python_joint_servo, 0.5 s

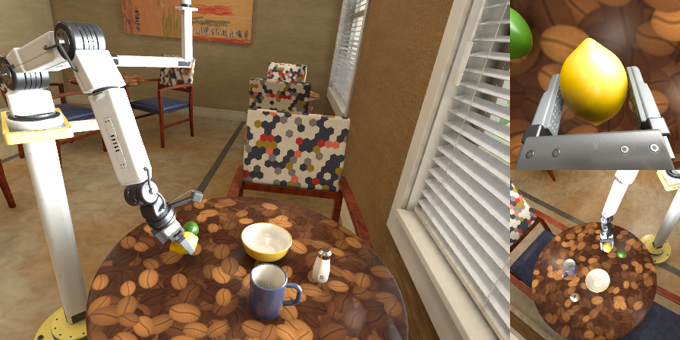R joints -19 66 91 -103 -25 -144, 571 238 793, 12 48 -87, 99 -2 13, 56. Camera 1173 -41 1308, -70 58 -41, 61 79 7
arm.servo_j([-0.325, 1.156, 1.583, -1.800, -0.441, -2.514])
arm.gripper.move(0.056)

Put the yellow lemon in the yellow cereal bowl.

arm.servo_j([-0.475, 1.163, 1.342, -2.077, -0.389, -1.771])
arm.gripper.move(0.051)
